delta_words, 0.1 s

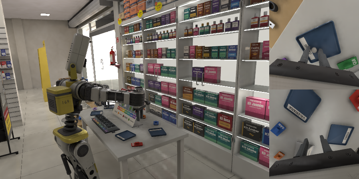R 15 489 1288, 0 100 0, -51 0 -86, 40. L -328 571 1915, 0 100 0, 86 0 -51, 29. Base. Camera 589, -1 20 98, 100 5 0

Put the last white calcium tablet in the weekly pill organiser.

L right 0 close 3 B500500500
